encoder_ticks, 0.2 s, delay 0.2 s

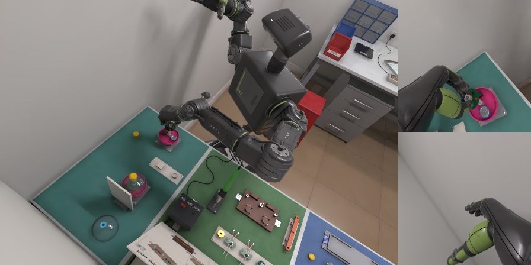R joints 10 135 52 138 -131 58 -2, 340 -97 568, 71 70 5, 62 -65 43, 96, tips 15 -12 123, 21 106 124, 4 106 125, -13 107 122, -28 104 102. L joints 112 35 -107 109 93 -44 23, 457 19 131, -1 -3 -100, -59 81 -2, 8, tips 15 -31 124, 24 -54 125, 6 -54 125, -10 -42 56, -22 -42 51. Torso joints 313. Base. Camera 682 552 856, -36 -50 -79, -91 36 19
2167,3588,2638,3621,558,2706,2030,96,15,-12,123,21,106,124,4,106,125,-13,107,122,-28,104,102,3324,2444,827,3290,3109,1547,2310,8,15,-31,124,24,-54,125,6,-54,125,-10,-42,56,-22,-42,51,313,0,0,2048

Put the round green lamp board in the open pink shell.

2167,3589,2638,3620,560,2705,2028,96,15,-12,123,21,106,124,4,106,125,-13,107,122,-28,104,102,3311,2431,804,3306,3031,1563,2366,0,16,-44,120,22,-47,122,6,-48,122,-11,-42,56,-22,-42,50,313,0,0,2048
